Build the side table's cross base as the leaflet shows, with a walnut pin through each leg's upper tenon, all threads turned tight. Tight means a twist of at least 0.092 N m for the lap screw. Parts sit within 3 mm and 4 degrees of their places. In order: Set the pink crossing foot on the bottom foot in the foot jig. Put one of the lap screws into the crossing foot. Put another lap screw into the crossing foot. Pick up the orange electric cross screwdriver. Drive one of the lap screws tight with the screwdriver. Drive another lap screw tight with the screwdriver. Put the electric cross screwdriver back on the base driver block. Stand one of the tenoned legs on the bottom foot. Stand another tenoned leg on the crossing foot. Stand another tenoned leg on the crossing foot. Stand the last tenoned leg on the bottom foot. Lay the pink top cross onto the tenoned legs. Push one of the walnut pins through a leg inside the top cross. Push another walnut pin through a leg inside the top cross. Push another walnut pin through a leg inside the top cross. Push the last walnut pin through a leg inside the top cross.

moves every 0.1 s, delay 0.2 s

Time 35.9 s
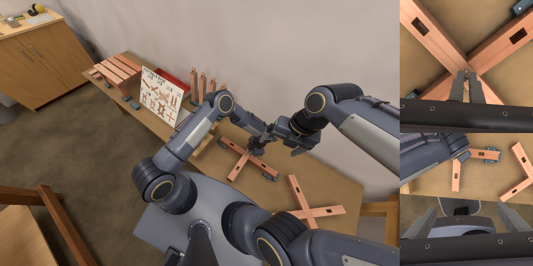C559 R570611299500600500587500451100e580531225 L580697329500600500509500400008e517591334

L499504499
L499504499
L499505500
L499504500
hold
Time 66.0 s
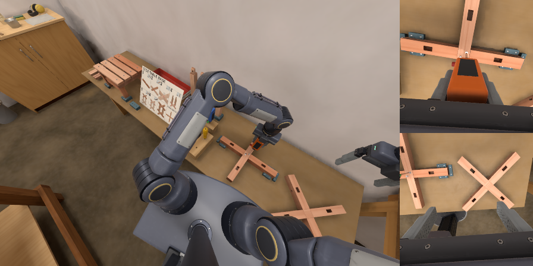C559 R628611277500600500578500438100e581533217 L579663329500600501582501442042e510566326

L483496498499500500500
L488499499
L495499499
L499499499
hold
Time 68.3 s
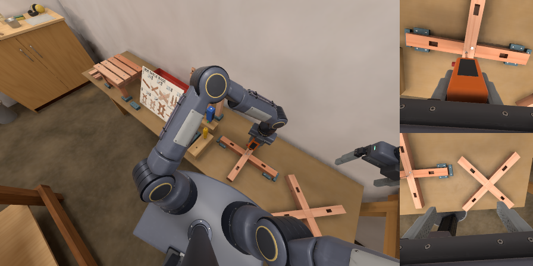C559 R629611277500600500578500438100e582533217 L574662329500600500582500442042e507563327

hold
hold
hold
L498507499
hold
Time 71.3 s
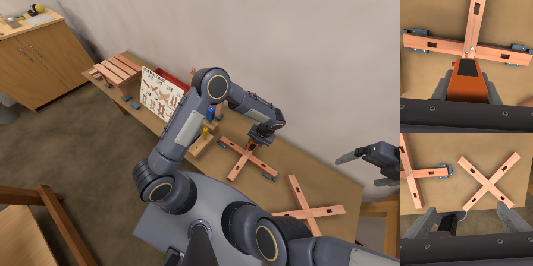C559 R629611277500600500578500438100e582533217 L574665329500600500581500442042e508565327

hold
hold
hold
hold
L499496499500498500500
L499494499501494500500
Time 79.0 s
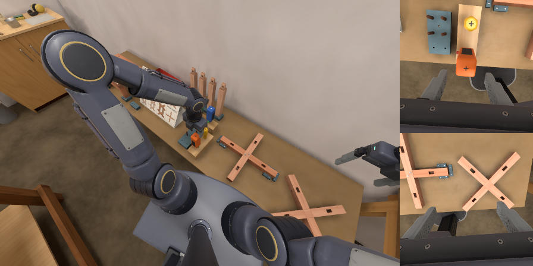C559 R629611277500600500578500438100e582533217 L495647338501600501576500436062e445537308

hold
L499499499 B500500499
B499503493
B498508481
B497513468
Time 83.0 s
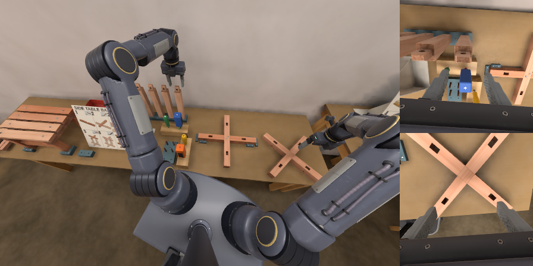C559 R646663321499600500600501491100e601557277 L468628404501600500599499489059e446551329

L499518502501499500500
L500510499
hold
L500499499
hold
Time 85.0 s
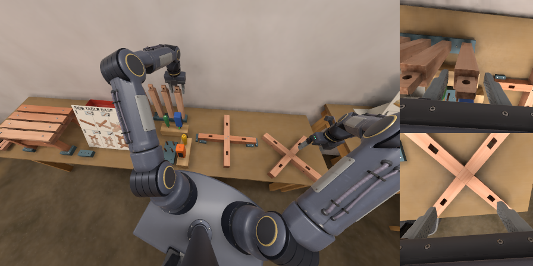C559 R647664321500600500600500491100e601557278 L467646408500600500600500491059e446560337

L500503499
hold
L499499499500501500460
L499498499500501500460
L500499499500500500460
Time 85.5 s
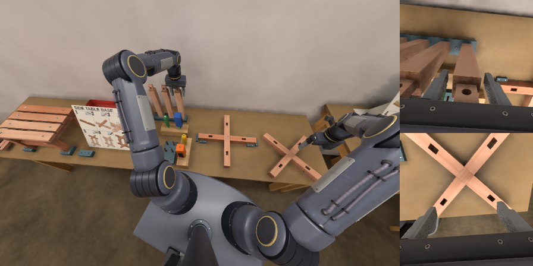C559 R647663321500600500600500491100e601557278 L467650408500600500600500491059e446561338

L500499499500500500460
L500499499500500500460
hold
hold
hold
hold
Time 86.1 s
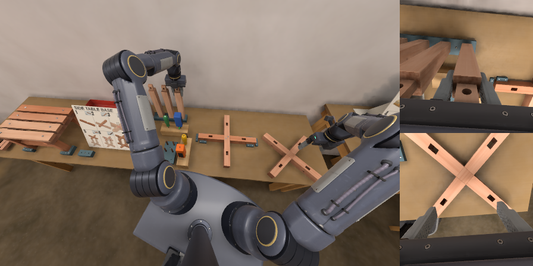C559 R647663321500600500600500491100e601557278 L467650408500600500600500491038e446562338

hold
L499489499
L500479499
L505475497
L512476494
R500499499 L528481489
L544487483
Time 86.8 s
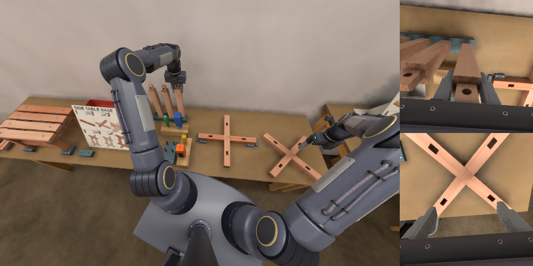C559 R647663321500600500600500491100e601557278 L469642407499600500600501490038e447559336

L551492480
L552493479
L552494479
L551495479
L551495479
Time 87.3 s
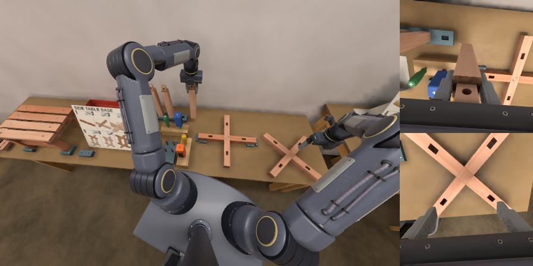C559 R647663321500600500600500491100e601557278 L493637398499600500600501491038e455554333

L552495478
L552495476e524502501
L550495476
L549495475
L549495473
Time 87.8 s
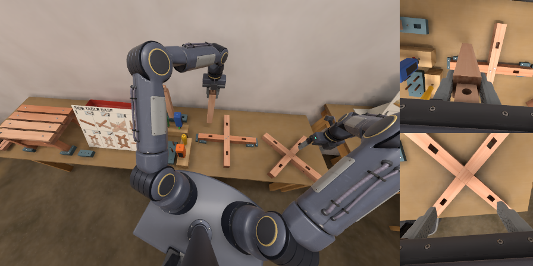C559 R647663321500600500600500491100e601557278 L521635387499600500600501491038e468553333

L548496473500500499500
L550497473
L548498474
L548498474
L548499474
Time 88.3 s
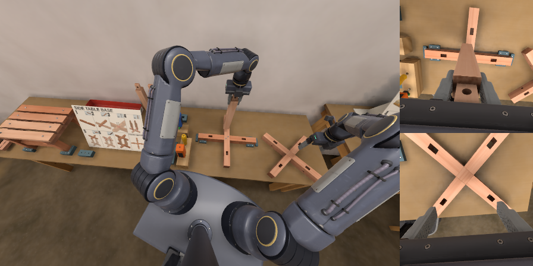C559 R647663321500600500600500491100e601557278 L548633372500600500600500491038e483554330

L548501474
L543504476e533517495
L535507480
L519510488500501499500
L505510496
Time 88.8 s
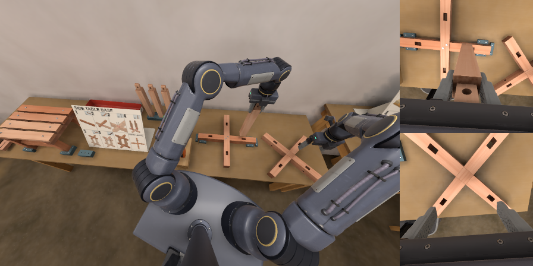C559 R647664321500600500600500491100e600557278 L573635359500600500600500491038e502560327

L498506500
hold
hold
hold
hold
hold
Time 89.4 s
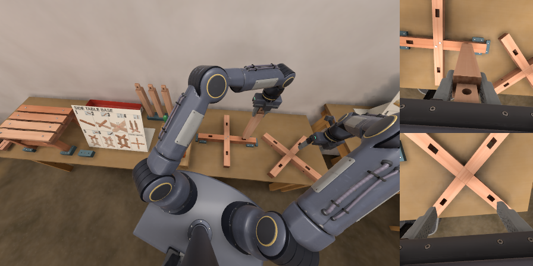C559 R647663321500600500600500491100e600557278 L576638358500600500599500490038e506563326

L497499500
hold
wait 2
L498500498
L498502497
L497503497
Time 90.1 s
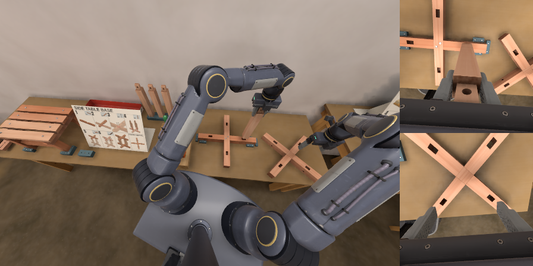C559 R647664321500600500600500491100e601557278 L576639358500600500599500490038e506563326

L498503499
L499503500
L499504499
L498504499
L498504499
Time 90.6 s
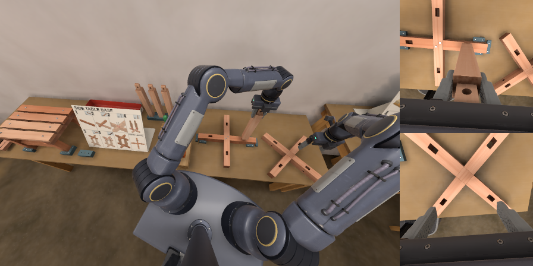C559 R647664321500600500600500491100e601557278 L576641357500600500599500490038e506563327

L498504499
L499504499
L499503499
L499503499
L498504500
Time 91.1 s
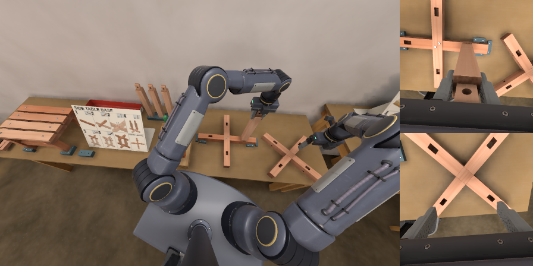C559 R647663321500600500600500491100e601557278 L576644357500600500599500490038e506564327

L498504500
L498503499
L499501499
hold
hold
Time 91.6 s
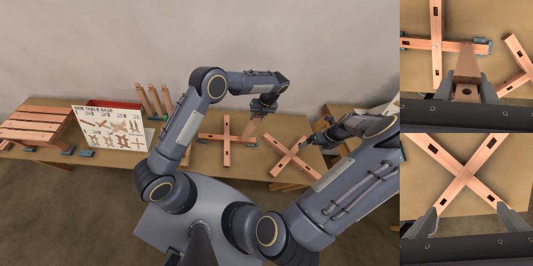C559 R647664321500600500600500491100e600557278 L576646357500600500599500490038e506565327

L498499499500500500522
hold
hold
hold
hold
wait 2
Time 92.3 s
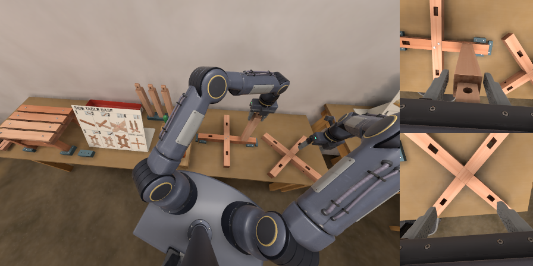C559 R647663321500600500600500491100e601557278 L576646357500600500599500490060e506565328

hold
L499490500
L499478500
L498465499
L497457499
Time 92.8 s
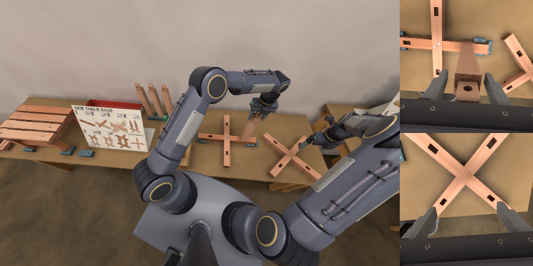C559 R647664321500600500600500491100e601557278 L576644357500600500599500490060e506564327

L494451501
L490448503
L482448506
L473454509
L463465514
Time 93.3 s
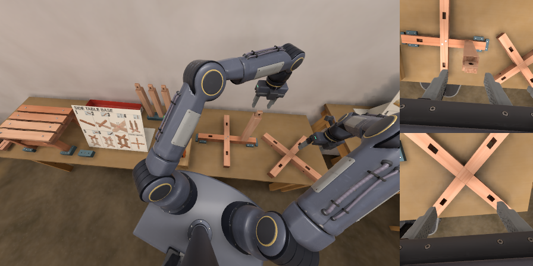C559 R647664321500600500600500491100e600557278 L573619358500600500599500490060e503558323

L455475518e468487505
L450489520e463488507
L449499520e464490505
L449507520e465492504
L450512520
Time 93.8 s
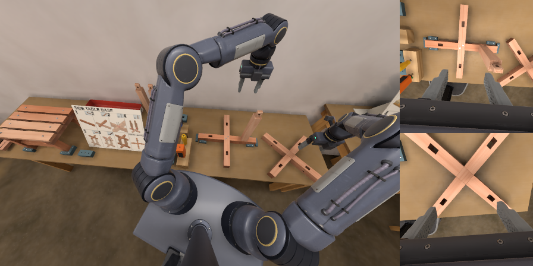C559 R647664321500600500600500491100e601558278 L551606367500600500599500490060e487549324

L451515521
L450516522
L452516522
L452516523
L453514524
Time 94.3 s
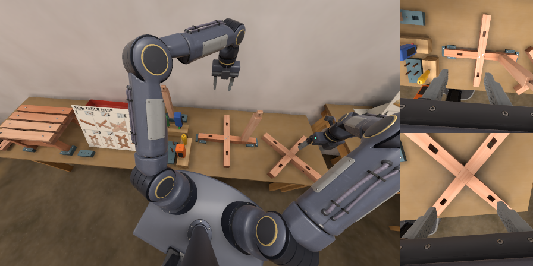C559 R647664321500600500600500491100e601557278 L525613379500600500599500490060e470546325

L452510527
L452505527
L451501527
L451496523
L449494520500499501500
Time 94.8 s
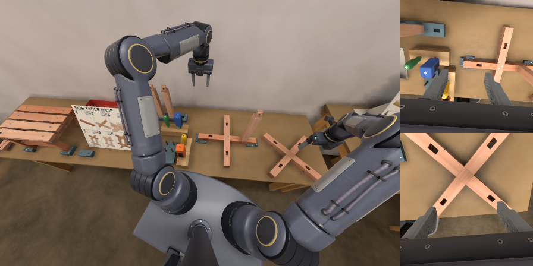C559 R647663321500600500600500491100e601557278 L500619394500600500599500490060e459548327

L447494517
L447496515
L448499513e481508504
L446504512
L449514511
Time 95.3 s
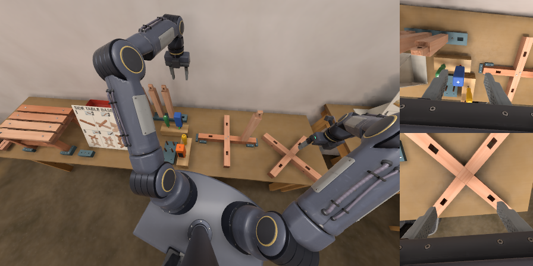C559 R647663321500600500600500491100e601557278 L472617404500600500600500490060e451550329

L455523509
L465534506
L477541503
L490535501
L497523499
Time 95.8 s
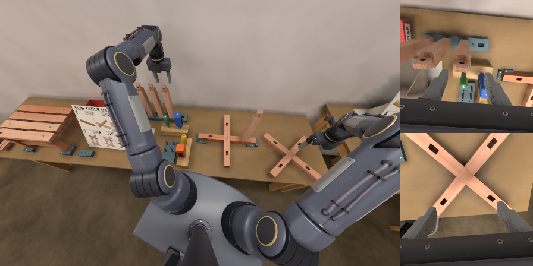C559 R647664321500600500600500491100e601558278 L449629410500600499600500491060e442556332

L500510498
hold
hold
hold
hold
hold
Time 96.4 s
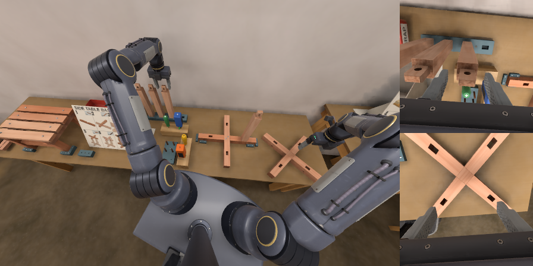C559 R647664321500600500600500491100e601557278 L447638410500600500600500491060e440559334

L501499499
hold
L501499499
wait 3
L500509499501500499500
L499518499
L499520499
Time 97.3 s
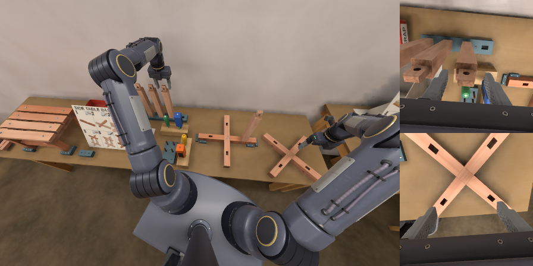C559 R647664321500600500600500491100e601557278 L448638410499600500600500491060e440559334

L500517499
L500516498
L500515498
L500508499
L500502499
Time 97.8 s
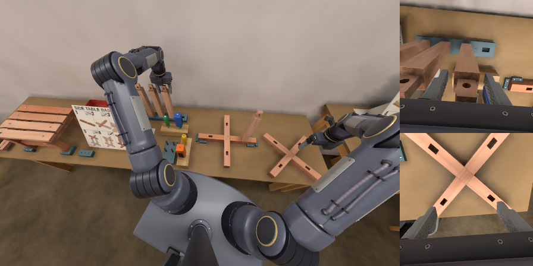C559 R647664321500600500600500491100e601557278 L448648410500600500600500491060e439562336

hold
L500499499500500500460
L500499499500500500460
L500499499500500500460
hold
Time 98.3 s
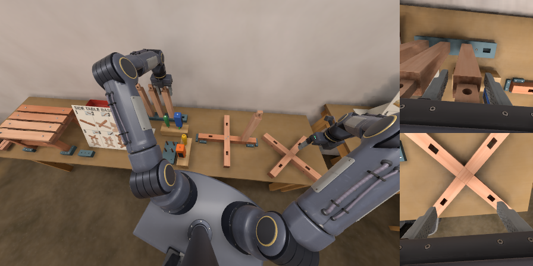C559 R647664321500600500600500491100e601557278 L447650410500600500600500491060e439563337

L500499499500500500460
L500499499500500500462
hold
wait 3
L500489499
L501479499
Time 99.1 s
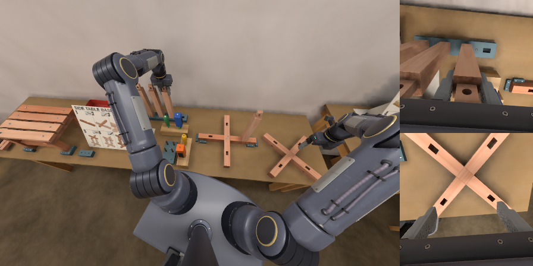C559 R647664321500600500600500491100e601557278 L447650410500600500600500491038e439563337

L505474499501502500500
L511476498500505500500
L523481498500510500500
L535486499500516500500
L541490497500518500500
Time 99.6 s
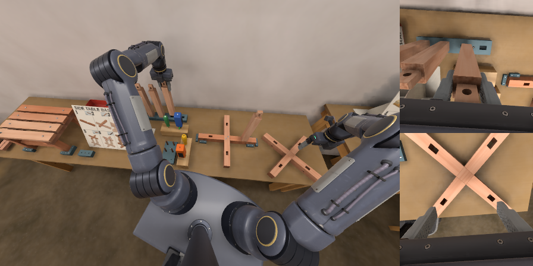C559 R647663321500600500600500491100e601557278 L451640410500600500599500485038e441560335

L543492497500519500500
L544493496500519500500e513502505
L544494495500519499500e513503506
L547494493500519499500e517503505
L548494492501518500500e520503506
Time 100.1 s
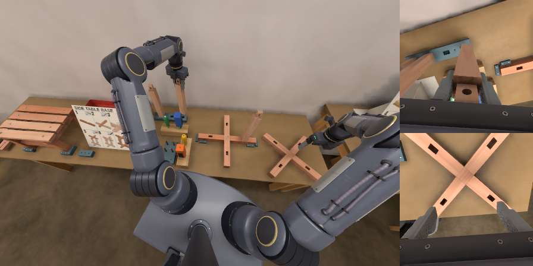C559 R647664321500600500600500491100e601558278 L474636408500600500588500453038e448559336

L551495491501519500500
L551496489500519500500
L552496488500519500500
L552497486500519499500
L551497485500519499500
